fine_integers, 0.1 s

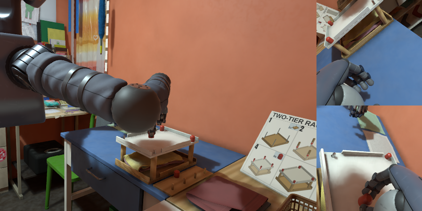R 446 -274 175, 0 0 -100, 69 73 0, 14, tips 15 32 124, 24 62 125, 6 60 125, -10 42 56, -22 42 51. L 555 144 98, 0 0 -100, -1 100 0, 36, tips 15 -22 124, 21 -72 125, 4 -72 125, -12 -73 122, -27 -74 109. Base. Camera -139 -875 432, 70 69 -18, 71 -70 7
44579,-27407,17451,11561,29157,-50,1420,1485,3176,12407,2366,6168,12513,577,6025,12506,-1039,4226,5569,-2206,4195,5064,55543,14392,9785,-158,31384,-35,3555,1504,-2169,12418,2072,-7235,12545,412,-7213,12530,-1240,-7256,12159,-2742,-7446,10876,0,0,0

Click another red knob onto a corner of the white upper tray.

44004,-24473,17403,9324,30024,45,9,1626,4259,12098,2288,5659,12352,633,5553,12296,-1061,4249,5556,-2134,4112,5129,55531,14392,9721,-153,31390,-38,3528,1526,-2191,12422,2068,-7198,12542,416,-7153,12524,-1237,-7264,12156,-2733,-7378,10875,26,-1,-1
